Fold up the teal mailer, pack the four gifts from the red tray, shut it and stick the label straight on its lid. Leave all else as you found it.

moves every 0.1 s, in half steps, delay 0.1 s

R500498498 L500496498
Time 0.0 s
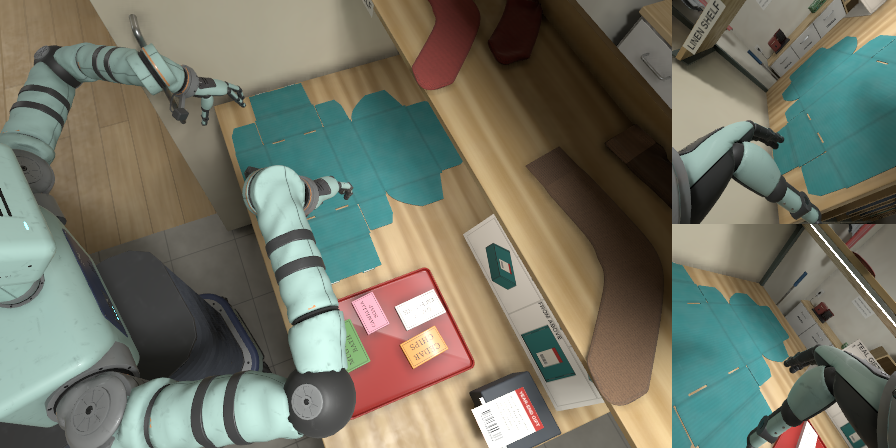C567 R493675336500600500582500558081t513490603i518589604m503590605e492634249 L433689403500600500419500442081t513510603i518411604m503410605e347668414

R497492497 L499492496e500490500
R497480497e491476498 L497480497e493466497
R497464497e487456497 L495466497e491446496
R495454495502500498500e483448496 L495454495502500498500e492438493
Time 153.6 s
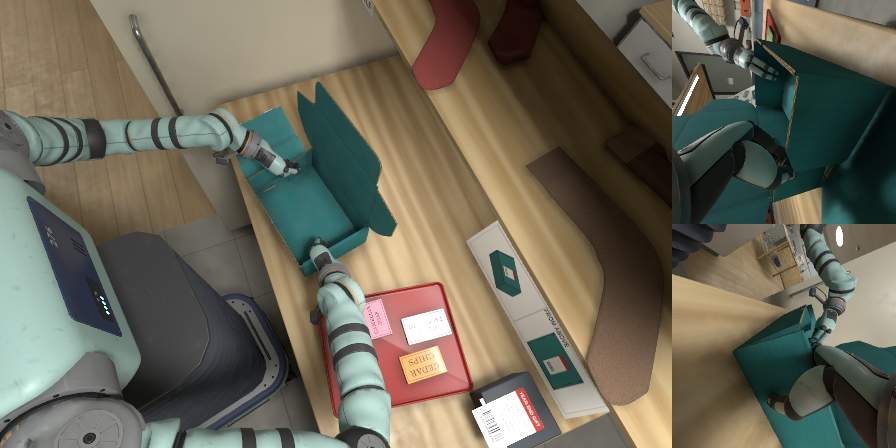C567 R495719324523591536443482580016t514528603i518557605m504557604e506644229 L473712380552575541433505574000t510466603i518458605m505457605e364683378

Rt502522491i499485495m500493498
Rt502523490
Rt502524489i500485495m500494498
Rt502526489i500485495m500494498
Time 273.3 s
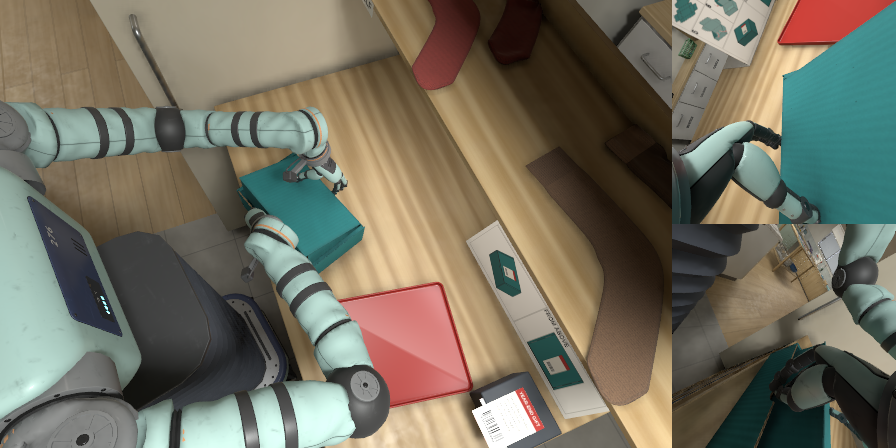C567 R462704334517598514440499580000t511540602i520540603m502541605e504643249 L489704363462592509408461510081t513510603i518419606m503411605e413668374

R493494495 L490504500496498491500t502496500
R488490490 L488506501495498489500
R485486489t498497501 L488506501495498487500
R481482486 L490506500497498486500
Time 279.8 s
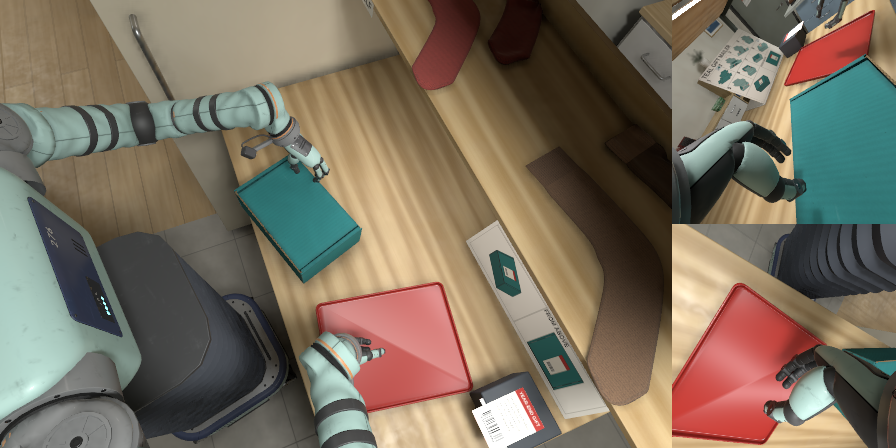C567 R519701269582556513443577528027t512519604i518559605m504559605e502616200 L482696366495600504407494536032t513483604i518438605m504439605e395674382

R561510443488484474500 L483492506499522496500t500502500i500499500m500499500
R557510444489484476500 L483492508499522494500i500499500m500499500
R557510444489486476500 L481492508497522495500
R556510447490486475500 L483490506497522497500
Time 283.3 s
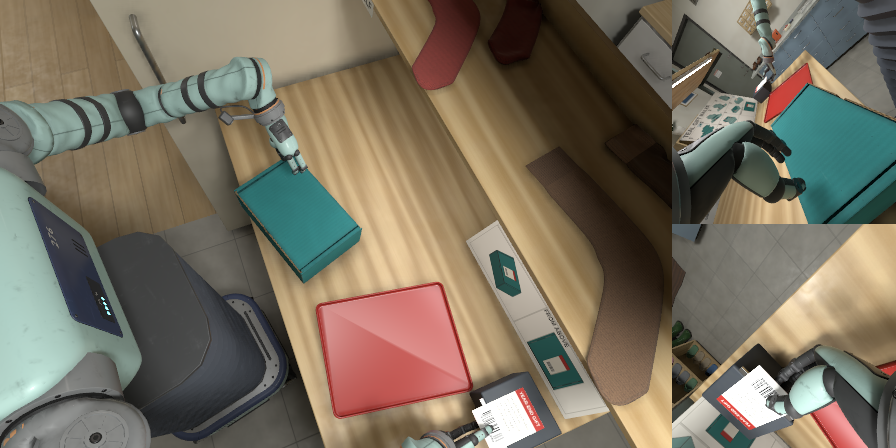C567 R569708236592514536487599495011t513526605i518549606m504551605e497623191 L473692370506600501434504575032t513483604i518439605m504438605e389672387

Rt500506500i500493500m499495500
Rt500506500m500495500
Rt500506499m500494499
Rt500505498i499496499m500499499
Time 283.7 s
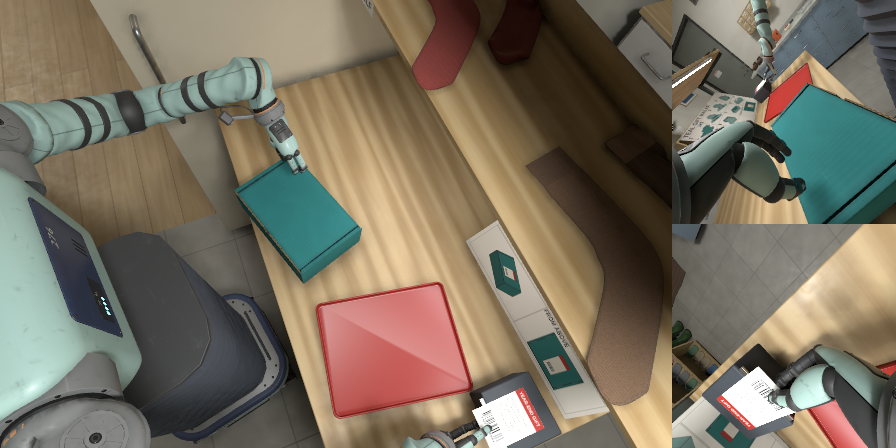C567 R569708236592514536487599495000t513532605i518543606m503545606e497623191 L473692370507600501434504575032t513483604i518439605m504438605e389672387

Rt500508497i499493498m500499499
Rt501511495i499490496m500499498
Rt501510496
Rt501511496m500497499
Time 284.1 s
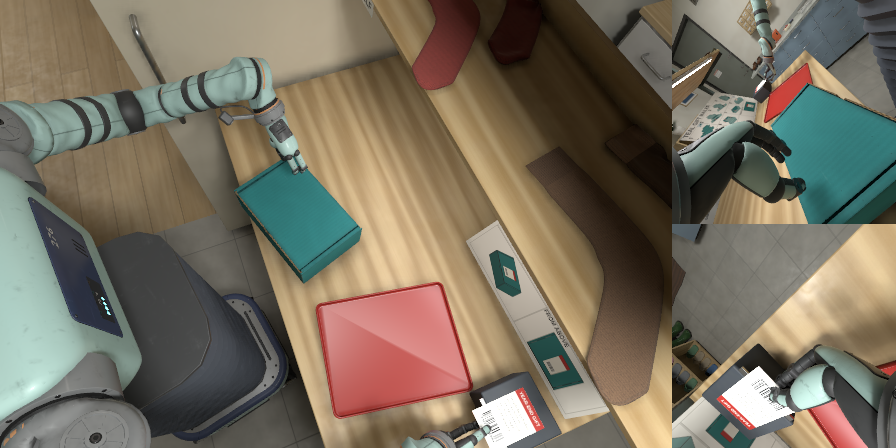C567 R569708236592514536487599495000t513534604i518542606m503544604e497623191 L473692370506600501434504575032t513483604i518439605m504438605e389672387

hold
hold
R495496497
hold
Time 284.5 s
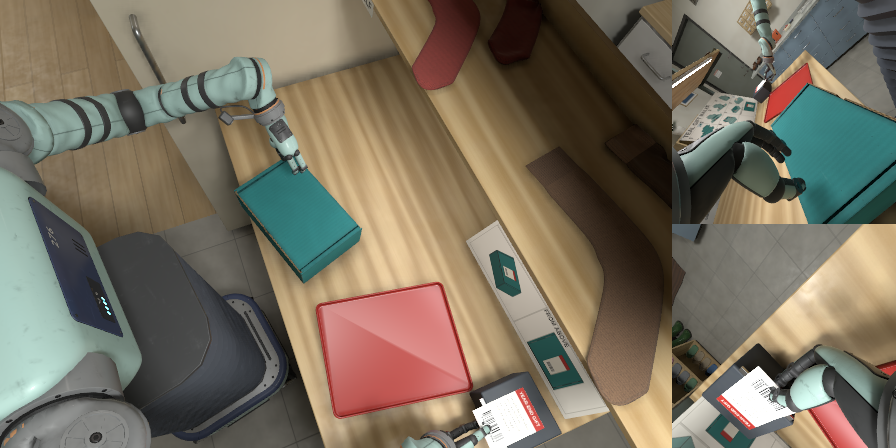C567 R569708236592514536487599495000t513533604i519542605m503543604e497623191 L473692370507600501434504575032t513483604i518439605m504438605e389672387

hold
R490482494 L496496499
R484466493
R476458503e494466491
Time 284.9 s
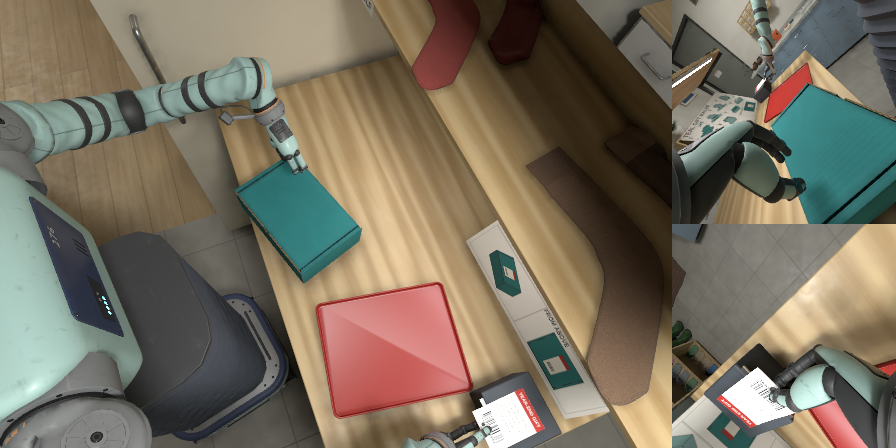C567 R568706235592514536487599495000t513533604i519541605m503543605e496622190 L473692370506600501434504575032t513483604i518439605m504438605e388672387

R471460517500498500500e497468497
R461464535
R452466552498498500500
R444472563497496503500
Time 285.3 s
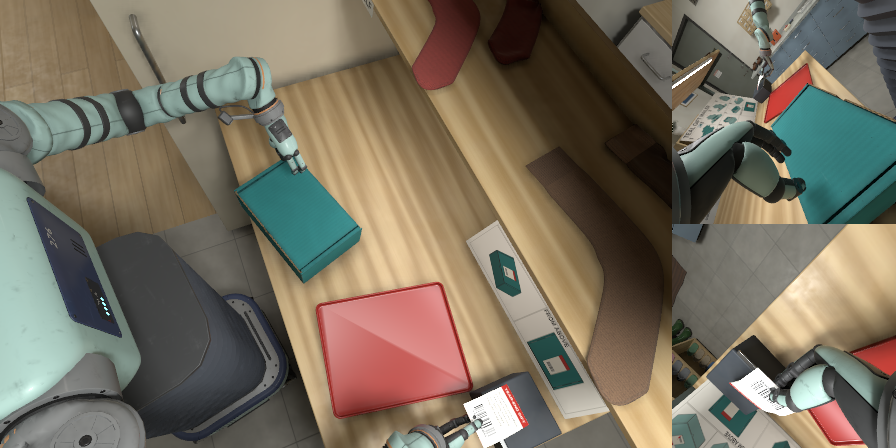C567 R561698240592514537487599495000t513533604i519541605m503543605e494615189 L473691369507600501434504575032t513483604i518439605m504438605e388671387

R440470571
R438470571498496502500
R436472571498496502500
R436472573497496503500
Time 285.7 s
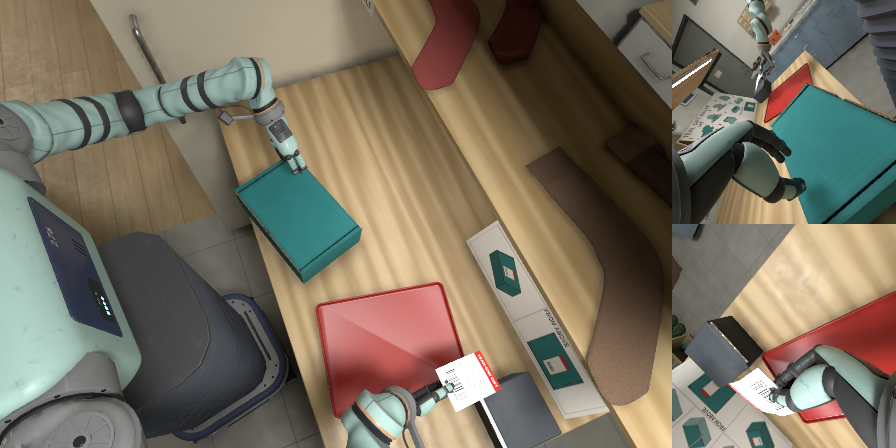C567 R548693255590517539485599492000t513533604i519541605m503543605e496612191 L473692370506600501434504575032t513483604i518439605m504438605e389672387

R438474573497496503500
R438478573497496505500e529500549
R436478573497496505500e530502561
R436480573497494503500e529506567
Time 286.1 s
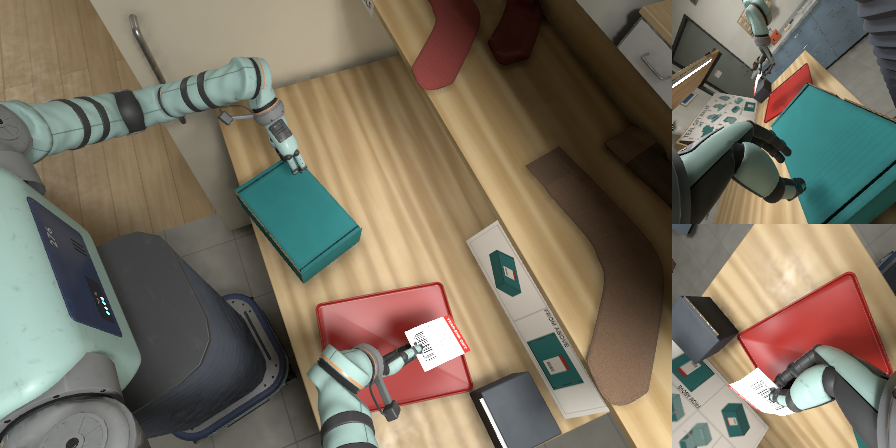C567 R534688272589521541482598489000t513533604i519541605m503543605e501613199 L473691370506600501434504575032t513483604i518439605m504438605e388671387

R436484573497494505500
R436484573495494505500
R436484573495494505500
R438488571495494505500
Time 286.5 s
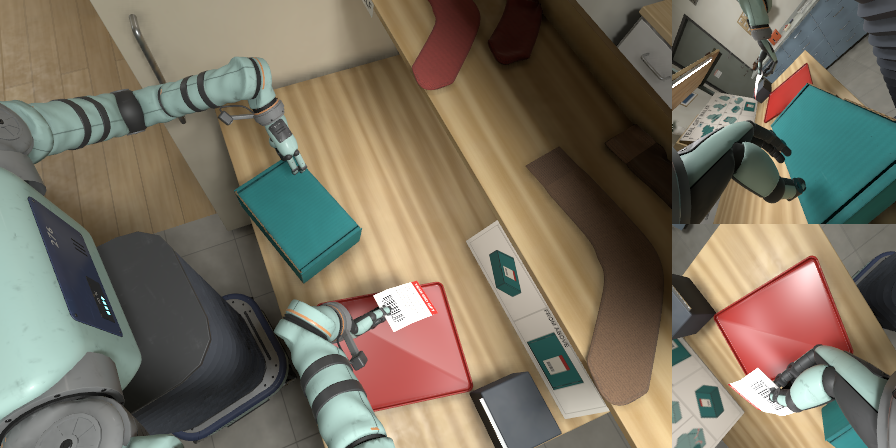C567 R520685288586525544479597485000t513533604i519541605m503543605e507614215 L473691370507600501434504575032t513483604i518439605m504438605e388672387

R438488571495494505500
R440490571495492507500
R441492568495492507500
R442496564495492507500
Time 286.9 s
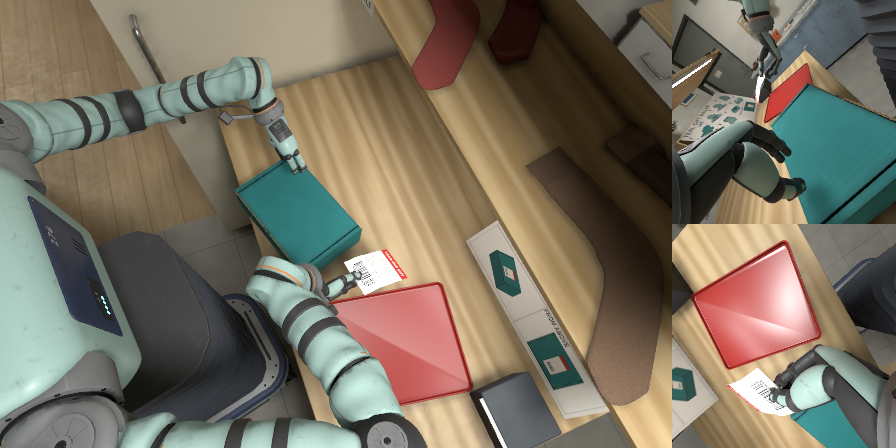C567 R507684304583531547476595480000t513533604i519541605m503543605e510615234 L473692370507600501434504575032t513483604i518439605m504438605e388672387

R444498562493492508500
R447500559493492508500t502511496i498491496m501497498
R447502559493490508500
R447502559493490508500
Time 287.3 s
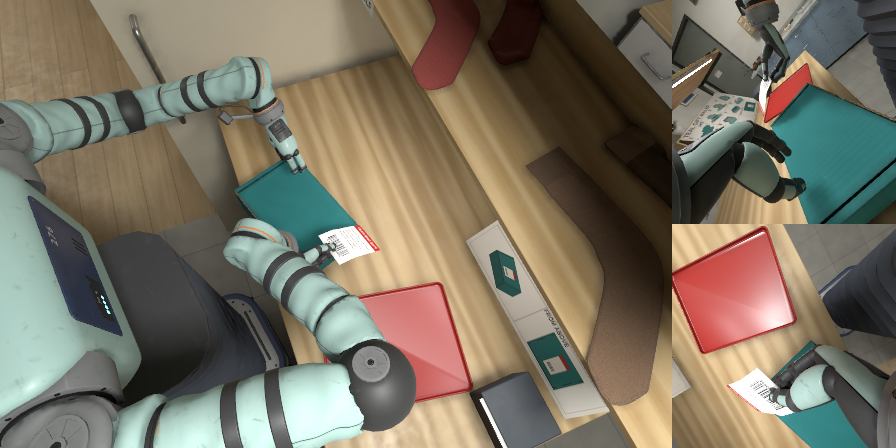C567 R495684318578538550472592473000t513533604i519541605m503543605e508615253 L473692370507600501434504575032t513483604i518439605m504438605e388672387

R449504558493492508500
R449504558493490508500
R449502556495490507500
R447502557496490509500
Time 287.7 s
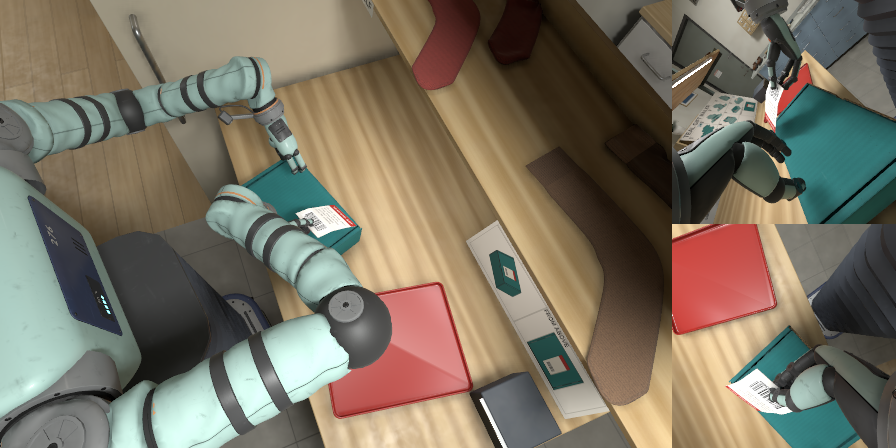C567 R484686331572545553469589466000t513533604i519541605m504543604e502616268 L473692370507600500434504575032t513483604i518439605m504438605e388672387

R452502553493492508500
R470500531497494505500
hold
hold
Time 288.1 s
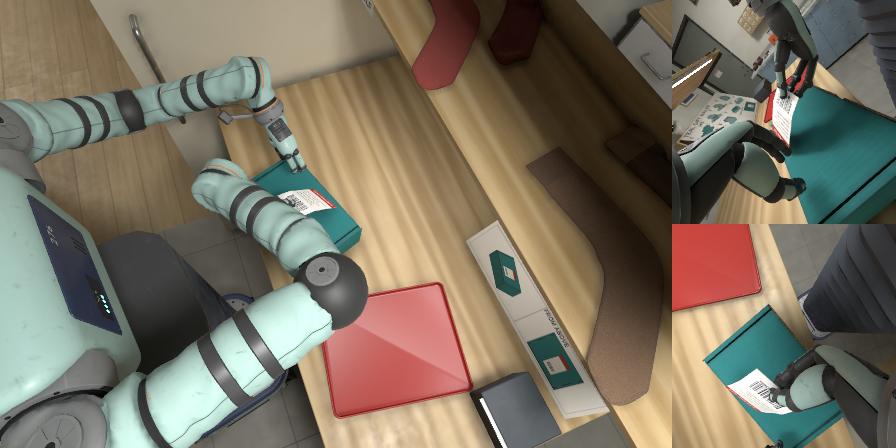C567 R475687341567550555467586462000t513533604i519541605m504543604e496617278 L473692370507600500434504575032t513483604i518439605m504438605e388672387

hold
hold
hold
R500496498
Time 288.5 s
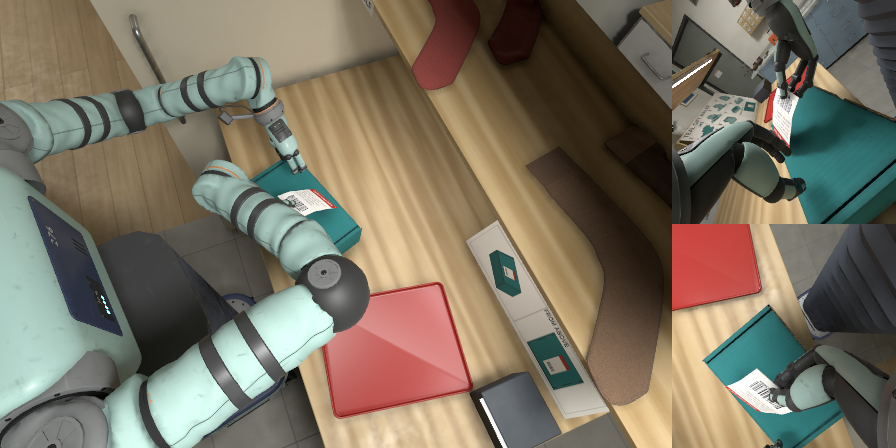C567 R475687341567550555467586462000t513533604i519541605m504543604e496618278 L473692370507600500434504575032t513483604i518439605m504438605e388672387

R502498498
Rt503511496
hold
hold
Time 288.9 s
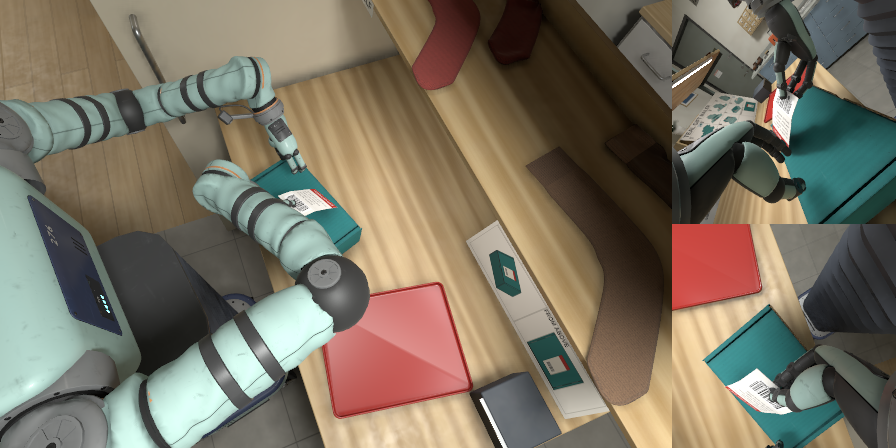C567 R476687341567550555467586462000t513533604i519541605m504543604e496618278 L473692370507600500434504575032t513483604i518439605m504438605e388672387

R500498498507504505500 L508498488
R498500498512508510500 L518500478
R495502497515510511500 L521500473502500502500
R495504497517510511500 L520498471
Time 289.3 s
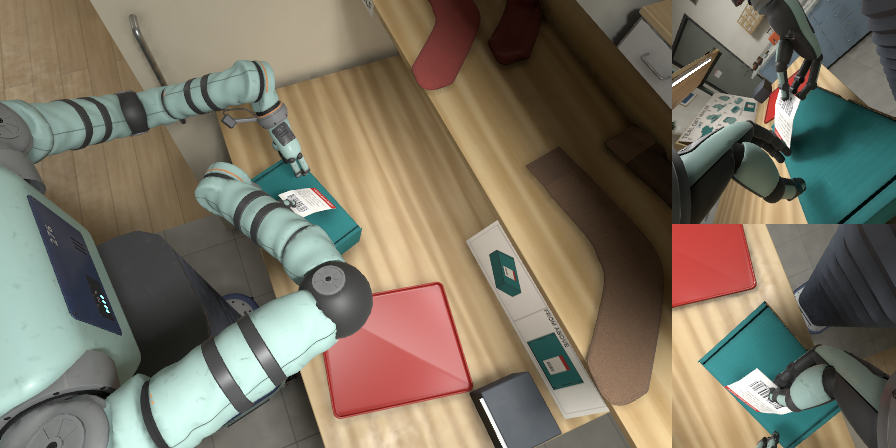C567 R475687341567549555462587469000t514533604i519541605m504543604e497619276 L475692367506600501434504575032t513483604i518439605m504438605e390672386

R497506497512506508500 L519498473
R497510497505504505500 L519500475
R495514495501502504500 L519500475
R492518493497500505500 L519500475
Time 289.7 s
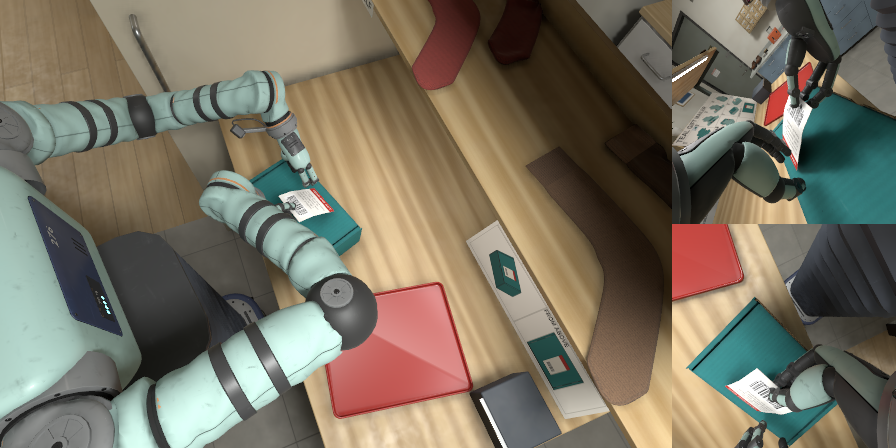C567 R475690341567549556456587477000t514533604i519541605m504543604e499622274 L480693362506600501434503575032t513483604i518439605m504438605e395672384

R490518490497500505500 L519500473e522506481
R490518490497500505500 L519500475
R490520490497500505500 L519504473
R490520490497500503500 L519510473
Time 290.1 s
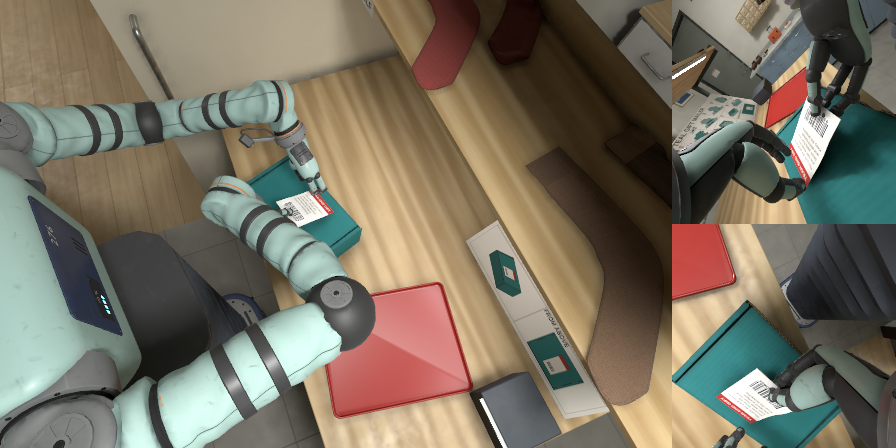C567 R473695339565553554453584474000t514533604i519541605m504543604e499625273 L485693357506600501434503575032t513483604i518439605m504438605e400672381

R490518490497500503500 L519520475
R492516492497500505500 L516524478
R495508495 L509516484
R497502497
